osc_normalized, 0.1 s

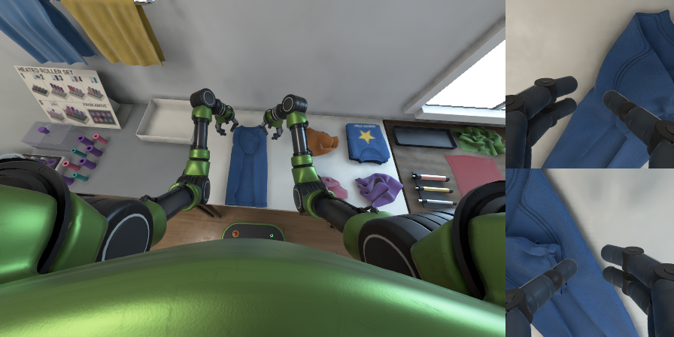R 604 -62 887, 0 1 -100, -36 -93 -1, 23, tips 0 -20 146, 12 19 146, -12 19 147. L 616 157 887, 0 1 -100, 38 -93 -1, 24, tips 0 21 146, 12 -20 146, -12 -19 147. Base. Head 3 66. Camera 94 3 1600, 40 2 -91, 5 -100 0

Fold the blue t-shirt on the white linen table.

[0.019, 0.000, -0.001, -0.001, 0.001, -0.009, 0.64, 0.000, 0.000, 0.000, 0.000, 0.000, 0.000, 0.000, 0.000, 0.000, 0.000, 0.003, 0.000, -0.005, -0.001, -0.004, 0.63, 0.000, 0.000, 0.000, 0.000, 0.000, 0.000, 0.000, 0.000, 0.000, 0.000, 0.000, 0.000, 0.000, 0.000]
